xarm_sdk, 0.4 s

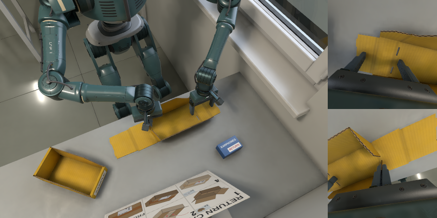R 491 -111 58, 1 0 -100, -28 -96 -1, 2. L 527 139 16, 10 -1 -99, -9 -100 0, 90. Base. Camera 892 -262 907, -44 24 -87, 51 86 -1
right.set_servo_cartesian([490.6, -111.0, 58.2, -179.7, -0.7, -16.2])
right.set_gripper_position(17)
left.set_servo_cartesian([526.9, 138.6, 15.5, 179.8, -5.9, -5.2])
left.set_gripper_position(697)
base.move(0.0, 0.0, 0.0)

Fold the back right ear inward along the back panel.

right.set_servo_cartesian([488.2, -82.1, 56.5, -180.0, -0.4, 27.4])
right.set_gripper_position(1)
left.set_servo_cartesian([523.5, 139.0, 2.1, 178.5, -5.4, -5.5])
left.set_gripper_position(695)
base.move(-0.1, 0.1, 0.0)
